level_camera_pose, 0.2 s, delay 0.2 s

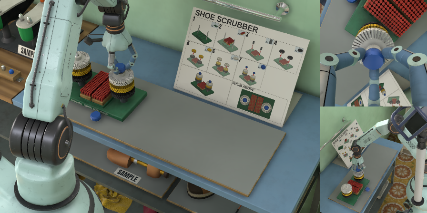R -174 1090 1387, 0 100 1, 40 -1 92, 30, tips 0 -23 146, 20 12 146, -20 13 146. Base. Camera 1274, -3 68 74, 100 4 0
R457772597500600501540499592030t500500500i500500500m500500500 B500500500

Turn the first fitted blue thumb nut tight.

R457772596500600501598500520016t500512495i485491493m513486492
